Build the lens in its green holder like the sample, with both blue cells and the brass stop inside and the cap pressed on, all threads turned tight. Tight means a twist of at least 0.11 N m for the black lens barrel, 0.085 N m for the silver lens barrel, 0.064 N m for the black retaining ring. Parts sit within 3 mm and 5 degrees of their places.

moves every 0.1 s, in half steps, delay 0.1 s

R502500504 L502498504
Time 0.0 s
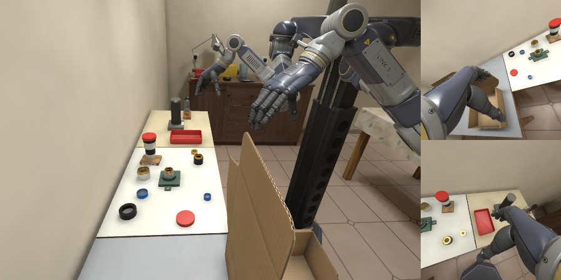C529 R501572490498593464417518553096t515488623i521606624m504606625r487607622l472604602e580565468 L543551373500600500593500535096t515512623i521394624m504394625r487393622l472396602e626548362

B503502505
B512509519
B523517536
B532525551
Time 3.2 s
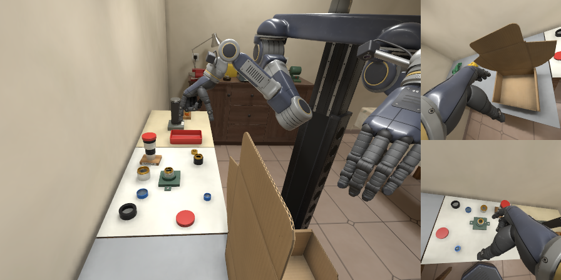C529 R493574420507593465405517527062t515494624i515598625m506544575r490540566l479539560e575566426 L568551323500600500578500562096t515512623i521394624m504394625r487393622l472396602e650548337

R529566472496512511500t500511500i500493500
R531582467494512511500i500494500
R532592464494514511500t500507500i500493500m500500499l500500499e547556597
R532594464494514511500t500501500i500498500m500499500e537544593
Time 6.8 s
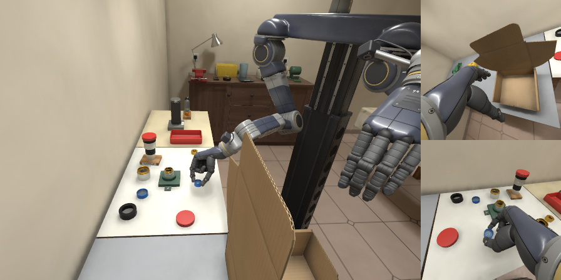C529 R495622401475585454413501549009t515528624i516560624m506544570r490540562l479539556e589591465 L568551323500600500578500562096t515512623i521394624m504394625r487393622l472396602e650548337

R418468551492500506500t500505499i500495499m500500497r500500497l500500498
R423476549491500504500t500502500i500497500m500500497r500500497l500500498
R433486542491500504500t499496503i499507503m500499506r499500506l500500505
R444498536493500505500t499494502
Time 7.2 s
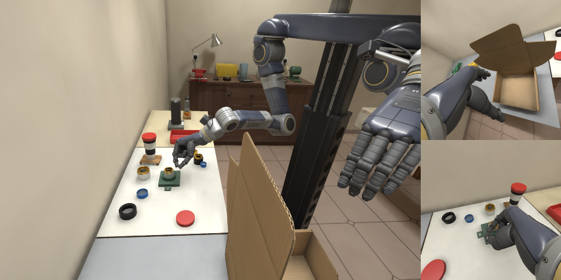C529 R477615412472581449413501549000t516537622i517552623m507544567r491540559l479540554e581594465 L568551323500600500578500562096t515512623i521394624m504394625r487393622l472396602e650548337

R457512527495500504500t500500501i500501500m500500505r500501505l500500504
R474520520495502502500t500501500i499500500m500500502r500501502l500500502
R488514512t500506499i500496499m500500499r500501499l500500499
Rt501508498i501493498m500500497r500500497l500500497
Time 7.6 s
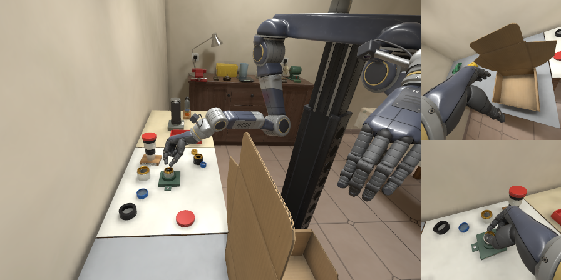C529 R469618417469578446413501550000t515535624i516556624m507543574r490540566l479539559e577596466 L568551323500600500578500562096t515512623i521394624m504394625r487393622l472396602e650548337

Rt500498501i500503501m500500501r500500501l500500501
Ri499506502r500500502l500500502
R502500504502498499500t499491502i498510502r500500502
R508500508507488497500t500486500i499515500
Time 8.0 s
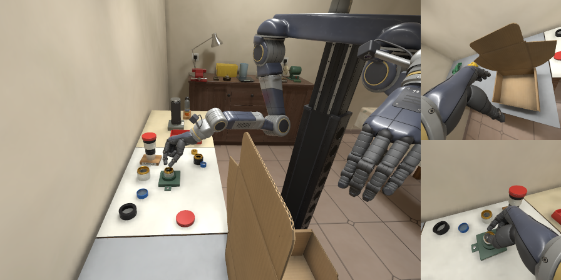C529 R469618417470579446413500549002t515534624i516560625m507543574r490540566l478539560e576596466 L568551323500600500578500562096t515512623i521394624m504394625r487393622l472396602e650548337

R515500513516478493500t500479500i499521500
R524502520526468491500t500479500i500521500
R534504527533460490500i500514500
R542506532537454490500t500493500
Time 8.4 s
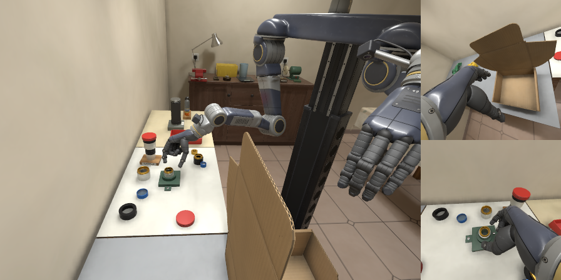C529 R473619420484588454405499532035t515513625i515582626m507543574r490540566l478539560e573598471 L568551323500600500578500562096t515512623i521394624m504394625r487393622l472396602e650548337

R548506534542450492500
R552508534545448498500
R552510534545448502500
R552512534542450506500e433496610
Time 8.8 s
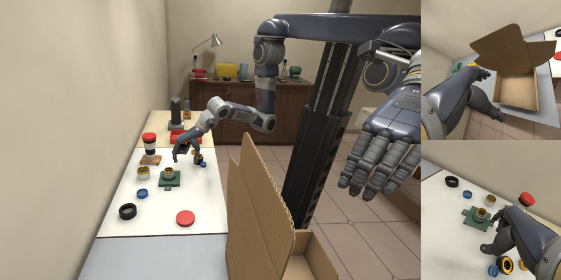C529 R485621428500599483400499493041t515509625i515585625m507543574r490540566l478539560e567600484 L568551323500600500578500562096t515512623i521394624m504394625r487393622l472396602e650548337

R555514535541450508500e425484614
R552516534538454512500
R546516530532458514500
R537514525528464514500
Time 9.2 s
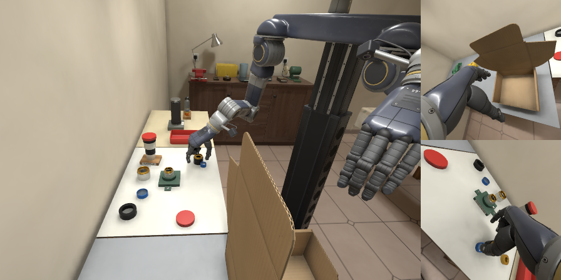C529 R496624436493599513409499457041t515509625i515585625m507543574r490540566l478539560e552597509 L568551323500600500578500562096t515512623i521394624m504394625r487393622l472396602e650548337

R530514519523470512500
R522514515516476511500
R516514511510482509500
R508510508507490506500
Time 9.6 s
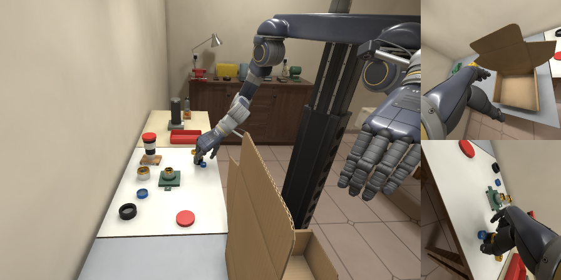C529 R502627440480594526421500439041t515509625i515585625m507543574r490540566l478539560e544591520 L568551323500600500578500562096t515512623i521394624m504394625r487393622l472396602e650548337

hold
hold
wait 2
R495510504t500505500i500496500
R492520508499502498500t500513500i500488500e492494508
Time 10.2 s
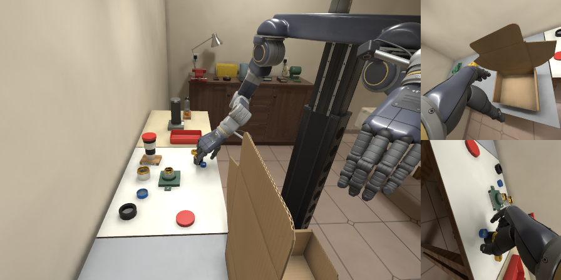C529 R502628440477593527423500436041t515509625i515585625m507543574r490540566l478539560e542590521 L568551323500600500578500562096t515512623i521394624m504394625r487393622l472396602e650548337

R493522510i500488500
R494518507t500510500i500488500
R498510505t500509500i500488500
Rt500510500i500487500
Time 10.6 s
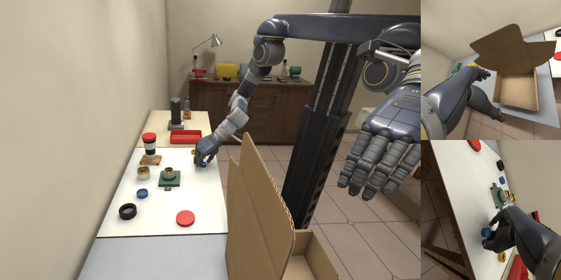C529 R500633442478594527422500437020t515522625i515571626m507543574r490540566l478539560e541589523 L568551323500600500578500562096t515512623i521394624m504394625r487393622l472396602e650548337

Rt500511500i500494500
Rt500501499
Rt501504498i501493498m500500499r500500499l501500499
Rt501507497i502488496m500500497r500500497l501500497e524508496
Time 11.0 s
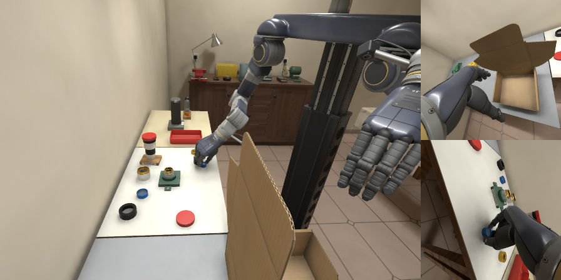C529 R500633442478594527422500437011t515528625i515565626m507543574r490540566l478539560e541589523 L568551323500600500578500562096t515512623i521394624m504394625r487393622l472396602e650548337

Rt501509498i502490497e547516492
Rt501510498m500500497r500500497l501500497e552518488
Rm500500497r500500497e549516487
Rm500500497r500500497l500500498e546514486
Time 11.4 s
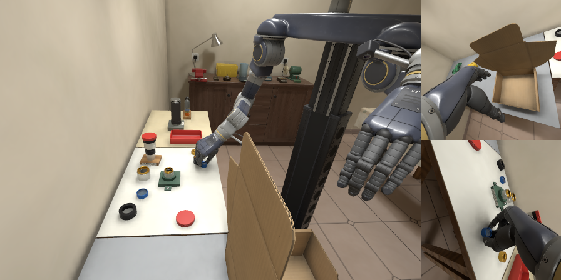C529 R500633442478594527422500437011t515527624i516562625m507543571r490540562l479539556e552592521 L568551323500600500578500562096t515512623i521394624m504394625r487393622l472396602e650548337

Re542512486
Rm500500497r500500497l500500498e539510485
Re537508486
Rm500500497r500501497l500501498e533508486
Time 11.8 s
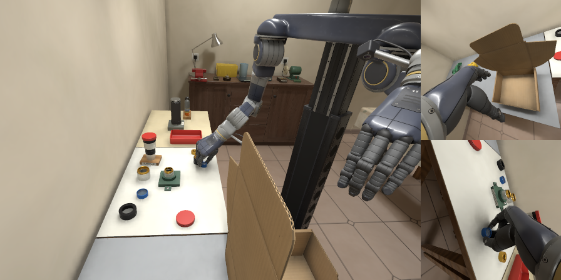C529 R500633442478594527422500437011t515527624i516563625m507544568r490540560l479540554e559594518 L568551323500600500578500562096t515512623i521394624m504394625r487393622l472396602e650548337

Re532506484
Rm500500497l500501498e530504484
Rm500501498r499501499e528504485
R504492498
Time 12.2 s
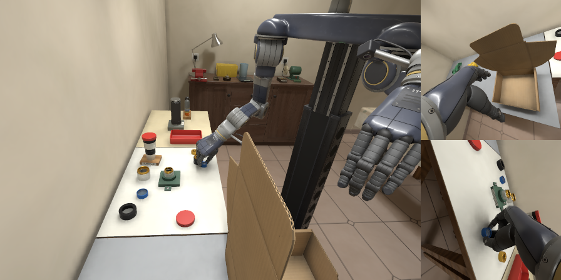C529 R500633442478594527422500437011t515527624i516563625m507544564r490541557l478541552e567595514 L568551323500600500578500562096t515512623i521394624m504394625r487393622l472396602e650548337

R508478494
R508468488497494499500m500501499r500502499l500501500
R502462479497486499500
R492464466497474497500
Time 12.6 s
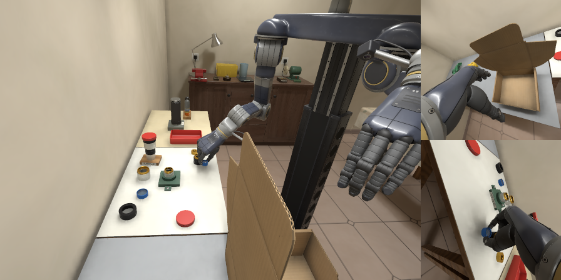C529 R501629440478594526423500436012t515527624i516563625m507545563r490542556l478541551e567596512 L568551323500600500578500562096t515512623i521394624m504394625r487393622l472396602e650548337

R482464449496462495500
R469466439495452493500
R456472439496446491500
R444476446496446491500
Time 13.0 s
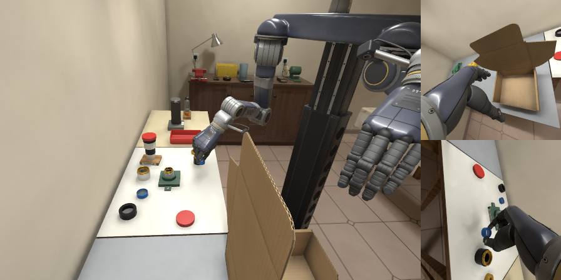C529 R497621429475595517444500417012t515527624i516563625m507545563r490543556l478542551e566599501 L568551323500600500578500562096t515512623i521394624m504394625r487393622l472396602e650548337

R436480454496444491500
R435486465497446493500
R434488479498452495500
R439494490498458495500
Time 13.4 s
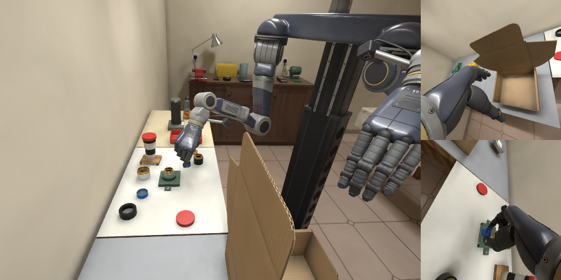C529 R483617418478597505482501402012t515527624i516563625m507545563r490543556l478542551e557599473 L568551323500600500578500562096t515512623i521394624m504394625r487393622l472396602e650548337

R446498497498464495500
R458504503498472496500
R469508505501478497500
R483506505502486499500
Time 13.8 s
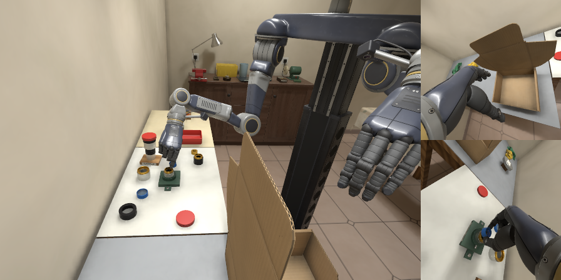C529 R471617416482598497510499400012t515527624i516563625m507545563r490543556l478542551e543593460 L568551323500600500578500562096t515512623i521394624m504394625r487393622l472396602e650548337

hold
R501500502
hold
Rt502510498
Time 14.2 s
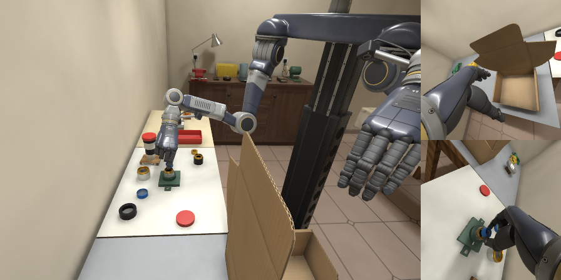C529 R469618416483598497516500401012t515527624i516563625m507545563r490543556l478542551e539592459 L568551323500600500578500562096t515512623i521394624m504394625r487393622l472396602e650548337

hold
R501502502498500501500
R500508500496500506500
R500514500495500509500
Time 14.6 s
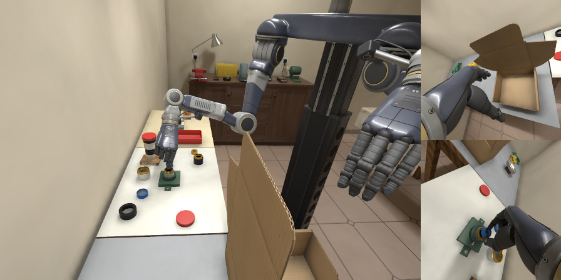C529 R469618416482598496516499401012t516527625i516563625m507545563r490543556l478542551e540593459 L568551323500600500578500562096t515512623i521394624m504394625r487393622l472396602e650548337

R500512500
R498508501499500503500
R496506502499500507500
R497504503497500512500
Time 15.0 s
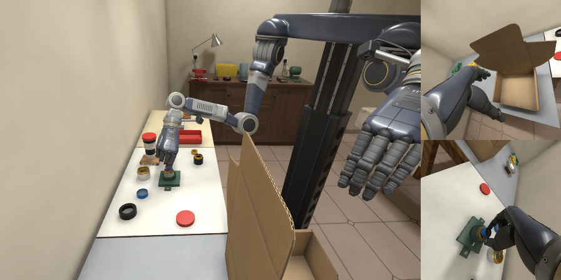C529 R468621416478597495516498401012t516527625i516563625m507545563r490543556l478542551e542593460 L568551323500600500578500562096t515512623i521394624m504394625r487393622l472396602e650548337

R505504502496500521500
R510506502494500527500
R508504503497500519500
hold
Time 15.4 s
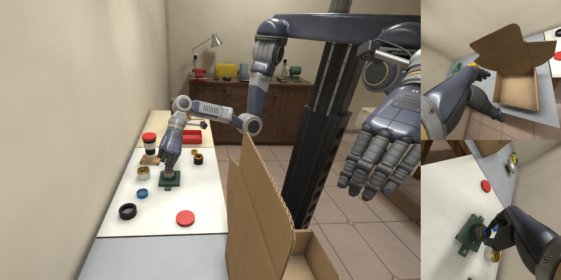C529 R468622416464593492516498401012t516527625i516563625m507545563r490543556l478542551e548597466 L568551323500600500578500562096t515512623i521394624m504394625r487393622l472396602e650548337

hold
hold
hold
Rt500507499i500494499
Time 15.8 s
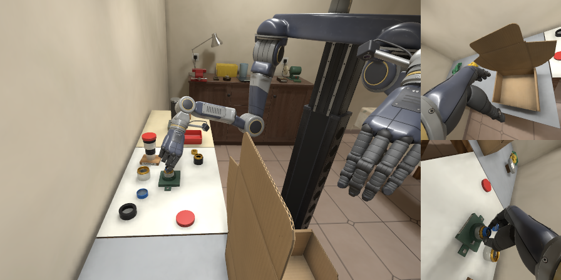C529 R468622416461592493516499401012t516527625i516563625m507545563r490543556l478542551e549597467 L568551323500600500578500562096t515512623i521394624m504394625r487393622l472396602e650548337

Rt500502500i500498500
R501500502497502499500t500499500i500501500
R501496502t500498500i500502500
R499474503500500500500t500497500i500503500
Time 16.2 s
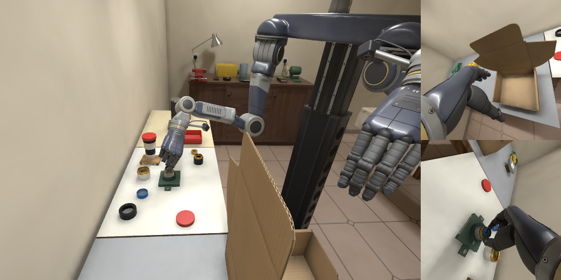C529 R468622416462592492515498401014t515526625i515564626m507545563r490543556l478542551e549597467 L568551323500600500578500562096t515512623i521394624m504394625r487393622l472396602e650548337

R502454505t500496500i500505500m500500501
R519460529502502490500t500489500i500513500m500499505r500499502l500500503
R538478557504506479500t500482500i500520500m500499506r500498506l501498505
R553496575504510474500t500479499i500522499m499500506r500499504l500499503
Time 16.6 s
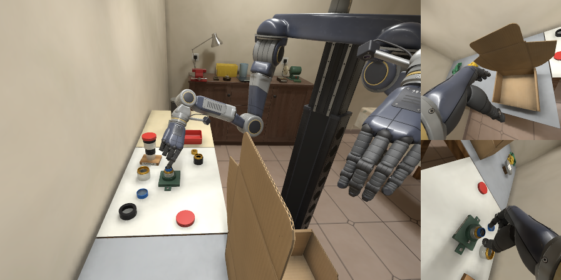C529 R472615420466594494514498401027t515518625i515574626m507544566r490542557l478542553e549597467 L568552323500600500578500562096t515512623i521394624m504394625r487393622l472396602e650548337

R561508585503510472500t500486499i500515499m499500506r500499506l501498504
R559516584504508474500m500499505r500499505l501499504
R553520575505508476500r500498503l501499503
R543522564503508477500m500500502r500500502l500500502
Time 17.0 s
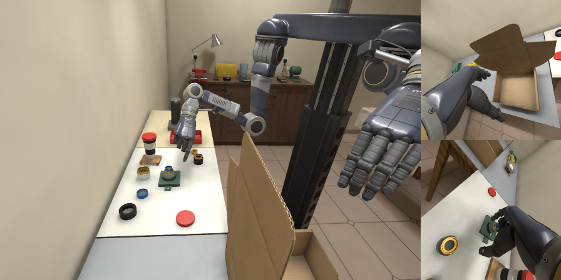C529 R485617437485599498507499400052t515501624i515593625m506544573r490541564l479539558e555600476 L568551323500600500578500562096t515512623i521394624m504394625r487393622l472396602e650548337

R537522554502506479500r500500501l500500501
R529522542502504484500
R520522531501504488500
R509514516
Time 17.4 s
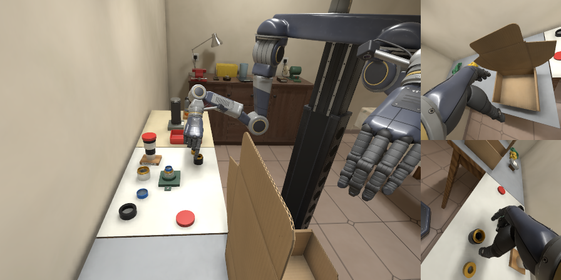C529 R493621447497600499503499400053t515500624i515593625m506544574r490540566l478539559e559600480 L568551323500600500578500562096t515512623i521394624m504394625r487393622l472396602e650548337

R504504505
hold
hold
hold
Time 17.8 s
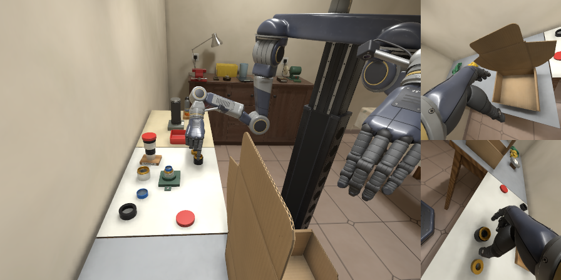C529 R495623448500600500502500400053t515500624i515593625m506544574r490540566l478539560e560600482 L568551323500600500578500562096t515512623i521394624m504394625r487393622l472396602e650548337

hold
R499518503t500510500i500490500
R499536503500502500500t500514500i500487500
R501538502t500513500i500487500
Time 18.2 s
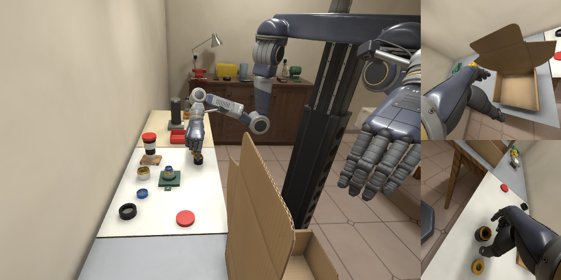C529 R494627448500600500501500400041t515509624i515585625m506544574r490540566l478539560e561601483 L568551323500600500578500562096t515512623i521394624m504394625r487393622l472396602e650548337

R501530502t500512500i500488500
R501516502t500510500i500488500
Rt500509500i500490500
Rt500497500i500499500
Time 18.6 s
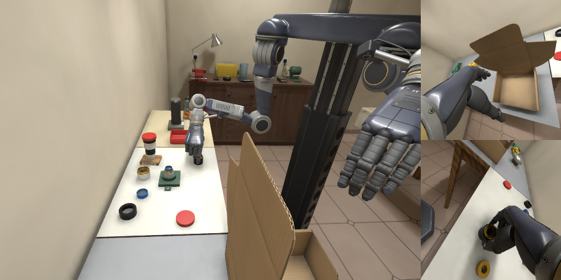C529 R494631448500600500501500400024t515519624i515573625m506544574r490540566l478539560e562601484 L568551323500600500578500562096t515512623i521394624m504394625r487393622l472396602e650548337

R502500504t500502499i500496499m500500499r500500499l500500499
R501498502t501507499i501492498m500500497r500500497l501500497
R493480494t501510498i501491498
R486460482m500500497r500500497l501501497
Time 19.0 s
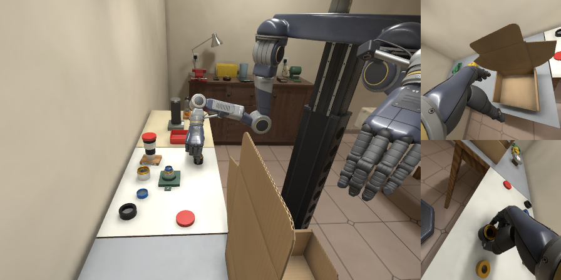C529 R494629448500600500501500400024t515519624i515571625m506544572r490540563l479539557e561601483 L568551323500600500578500562096t515512623i521394624m504394625r487393622l472396602e650548337

R471448465t500512498i501489498m500500497r500500497
R460444448m500500497l500500498e441488425
R450446435m500500497r500500497l500500498e433478418
R444450428
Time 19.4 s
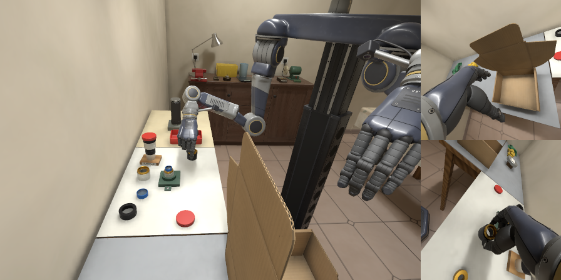C529 R487619439500600500501500400023t515520624i515571625m506544569r490540561l479540555e553599474 L568551323500600500578500562096t515512623i521394624m504394625r487393622l472396602e650548337

R443458431500500500500m500500497r500501497l500501498
R450468435
R455480443m500500497l500501498
R462492453m500501497r500501499
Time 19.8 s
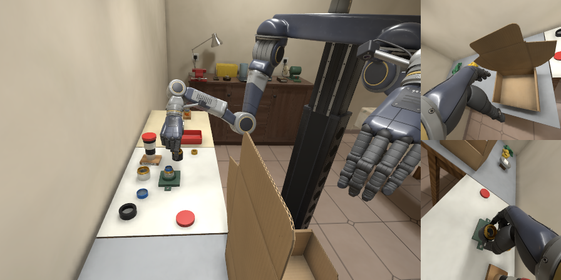C529 R474611423501600500501500400023t515520624i515572625m506544565r490541558l478541552e539592460 L568551323500600500578500562096t515512623i521394624m504394625r487393622l472396602e650548337

R472508466
R482518479
R492512491r499501499l500501499
hold
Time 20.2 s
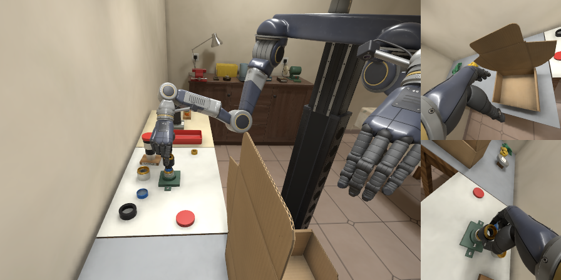C529 R468614416500600500501500400023t515520624i515572625m506545563r490542557l478541551e534589455 L568551323500600500578500562096t515512623i521394624m504394625r487393622l472396602e650548337

hold
hold
R503516501
R504530498
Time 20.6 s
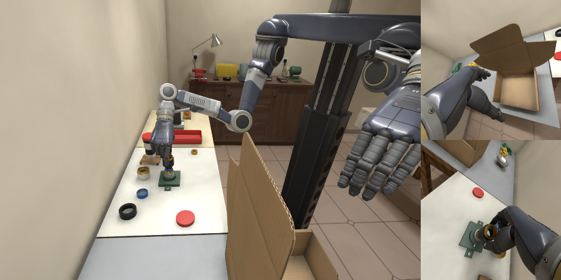C529 R468614416500600500501500400023t515520624i515572625m506545563r490542556l478542551e534589456 L568551323500600500578500562096t515512623i521394624m504394625r487393622l472396602e650548337

R504526500
R503514501
R501510502
R499506503500508500500
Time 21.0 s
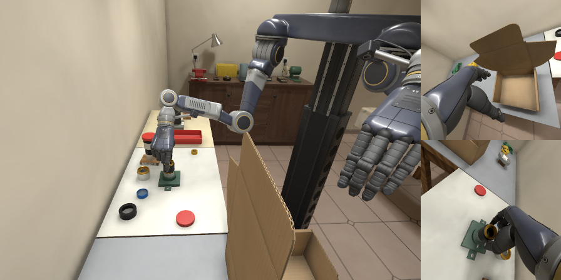C529 R469619416500600500501500400023t515520624i515571625m506545563r490542556l478542551e536590457 L568551323500600500578500562096t515512623i521394624m504394625r487393622l472396602e650548337

R501504502500544500500
R503502503500584500500e568526516
R503502503500600500500
R502502504500596500500
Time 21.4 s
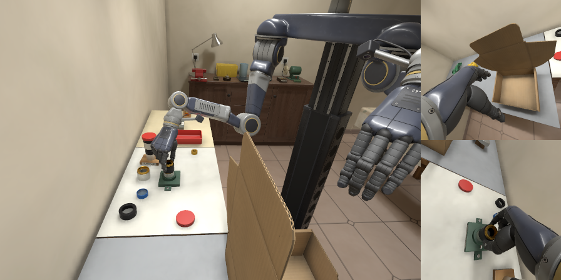C529 R469620416500600500450500413023t513520624i515571625m506545563r490542556l478542551e548595460 L568551323500600500578500562096t515512623i521394624m504394625r487393622l472396602e650548337

R501500502498560501500t504511499r500501500
R501502502500522500500
hold
hold
